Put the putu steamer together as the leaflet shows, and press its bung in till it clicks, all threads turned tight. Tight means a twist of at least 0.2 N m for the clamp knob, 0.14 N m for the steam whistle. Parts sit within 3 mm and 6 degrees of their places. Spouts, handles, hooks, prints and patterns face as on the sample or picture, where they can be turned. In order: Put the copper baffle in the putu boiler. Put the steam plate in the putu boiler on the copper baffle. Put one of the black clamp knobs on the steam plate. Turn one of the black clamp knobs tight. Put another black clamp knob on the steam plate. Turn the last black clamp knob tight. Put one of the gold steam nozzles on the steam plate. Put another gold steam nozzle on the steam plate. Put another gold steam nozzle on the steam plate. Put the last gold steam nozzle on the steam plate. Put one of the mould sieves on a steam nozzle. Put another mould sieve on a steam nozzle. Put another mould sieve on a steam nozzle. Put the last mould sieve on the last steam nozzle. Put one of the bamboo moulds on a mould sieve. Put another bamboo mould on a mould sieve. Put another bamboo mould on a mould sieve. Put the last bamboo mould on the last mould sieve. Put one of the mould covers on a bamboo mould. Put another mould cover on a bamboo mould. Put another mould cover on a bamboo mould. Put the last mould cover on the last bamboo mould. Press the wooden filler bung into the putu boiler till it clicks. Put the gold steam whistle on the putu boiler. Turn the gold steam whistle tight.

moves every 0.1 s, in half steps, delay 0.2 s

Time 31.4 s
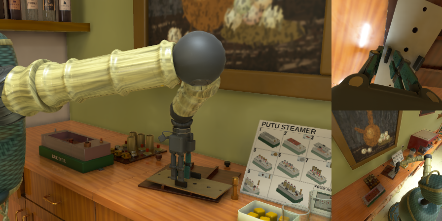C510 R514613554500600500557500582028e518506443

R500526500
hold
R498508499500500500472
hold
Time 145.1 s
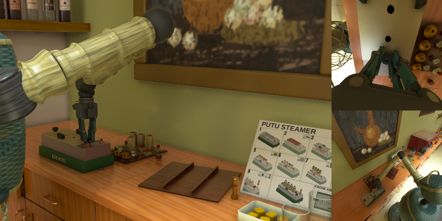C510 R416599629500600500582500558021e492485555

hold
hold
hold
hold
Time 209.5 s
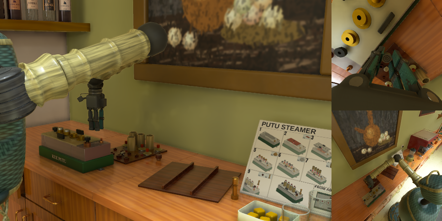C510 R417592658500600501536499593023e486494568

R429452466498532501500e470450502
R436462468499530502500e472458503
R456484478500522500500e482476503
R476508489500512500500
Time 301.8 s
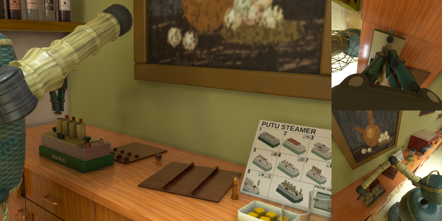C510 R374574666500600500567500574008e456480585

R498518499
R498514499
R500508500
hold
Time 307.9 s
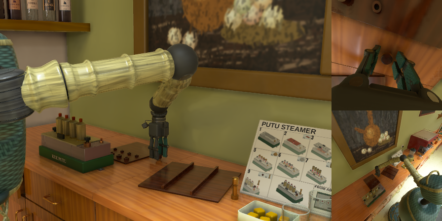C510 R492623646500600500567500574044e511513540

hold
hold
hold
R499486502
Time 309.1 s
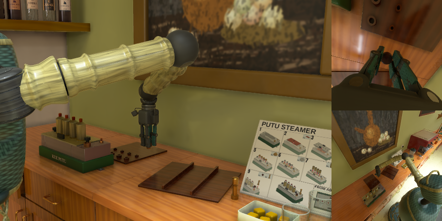C510 R479606641500600501567499574025e511503535

R404460463e487460501
R404460465e487464503
R402460464e484464506
R404462465e481462509
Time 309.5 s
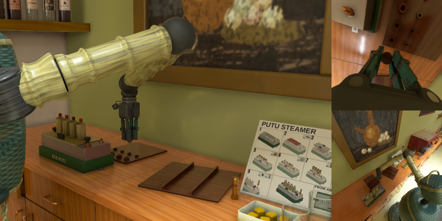C510 R458598633501600500567499574025e509493534

R404462465e478462513
R404460465e477462514
R404460465e475462516
R408462466e472464519
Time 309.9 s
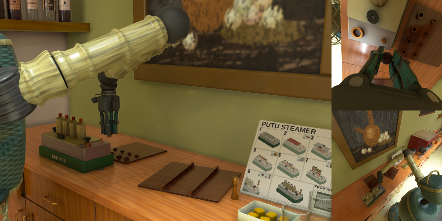C510 R437589625500600500567499574025e504485536

R415468470e474468520
R436486476e480482521
R462506487e489496518
R483518495e496508513
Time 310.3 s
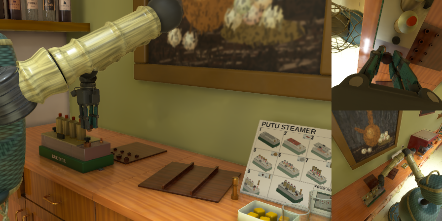C510 R418582617500600500567499574025e498476540

R496520499
R500516500
R498510499
R498508499
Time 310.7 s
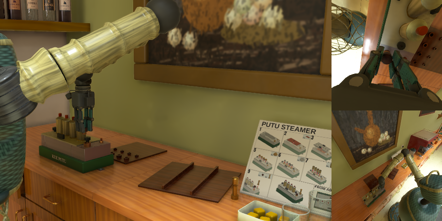C510 R415585616500600500567500574025e497477543

hold
R500502500
hold
R500500500
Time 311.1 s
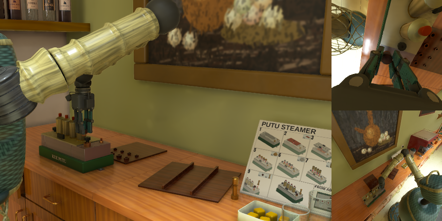C510 R415587616500600500567500574025e496477544

hold
R502502501
R507510496
R515520492
R515524492
R510522493e509516498
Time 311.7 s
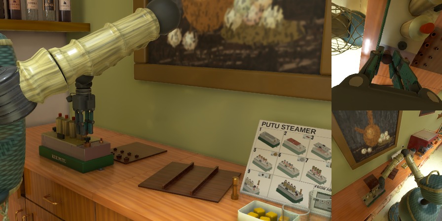C510 R416588616500600500567500574025e497478544

R505516497
R502512501
R500512500
R498512499
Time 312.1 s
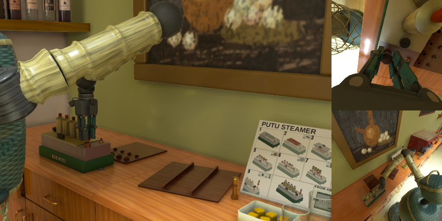C510 R419593614500600500567500574025e499481543

R498512499
R498512499
R500516500
R500518500
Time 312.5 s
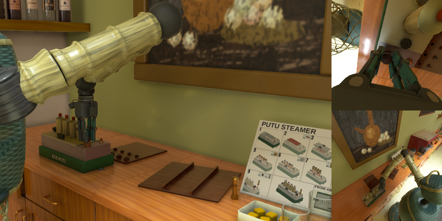C510 R418595614500600500567500574025e499481544

R500520500
R500526500e504518509
R500528500e504522509
R500530500
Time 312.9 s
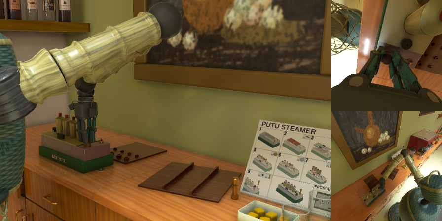C510 R418596614500600500567500574025e498482544

hold
R500526500
hold
hold
R500518500
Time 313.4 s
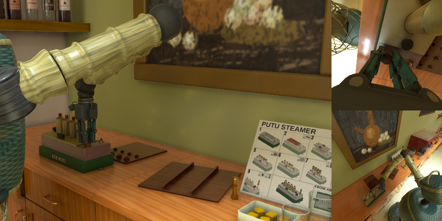C510 R418597614500600500567500574025e499483545

R500512500
R500506500
R500502500
R500498500
R500496500
hold
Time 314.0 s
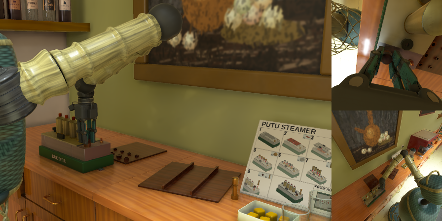C510 R418597614500600500567500574025e498482545

hold
R500500500500500500500
hold
hold
hold
R500500500500500500513
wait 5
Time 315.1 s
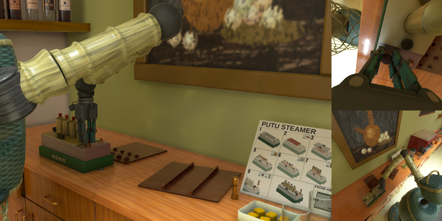C510 R418597614500600500567500574025e498482545

hold
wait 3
R500486500
R502472499
R517464490
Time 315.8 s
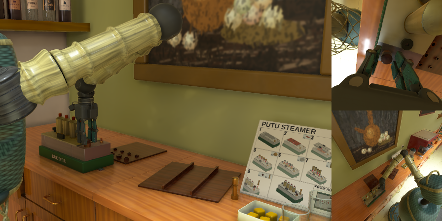C510 R419597614500600500567500574038e498482545

R539464480500500500496e523490446
R565478466e537502425
R585498455e543510412
R594506451e541512405
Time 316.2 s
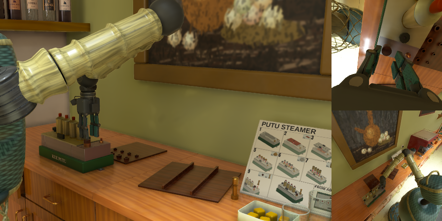C510 R423590612500600500568499574038e501479537

R594504451e537514402
R592504453e536518402
R592504453e531520403
R594506451e524518405
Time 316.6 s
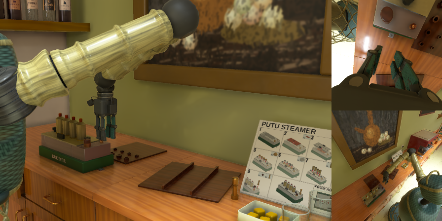C510 R440590604500600501567500574034e510481517

R594506451e520520406
R592504453e515520409
R592504453e510520411
R592504453e507522415
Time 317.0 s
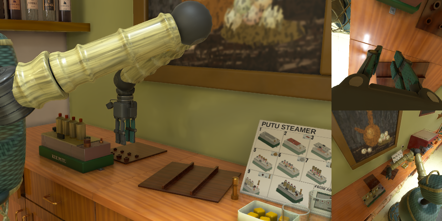C510 R463591592500600501567500574034e517486495

R592506453e506528417
R591504455e503526422
R592506453e498522425
R594504453e496526431
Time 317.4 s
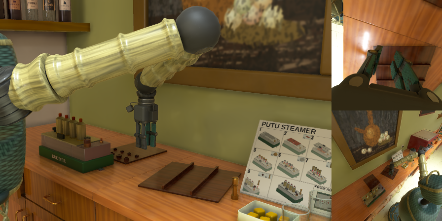C510 R484592582499600501567500574034e519491475

R594504453e495526434
R594504453e494524440
R592504453e493524444
R590504452e492524448
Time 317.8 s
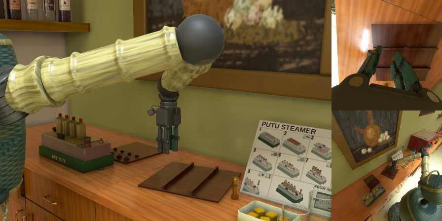C510 R505593572499600500567500574034e519497458

R592504453e492524454
R593504455e493522459
R594504453e493518465
R592506453e493516471
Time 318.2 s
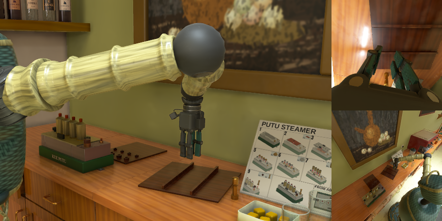C510 R526594561499600500567500574034e518503446

R591504455e494516476
R589504456e495514480
R582506458e497512487
R558514470e500512494
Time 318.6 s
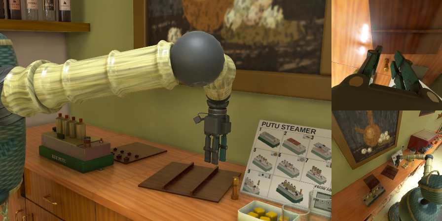C510 R547595551499600500567500574034e516507439

R533520484
R514520495
R502516501
R498514501
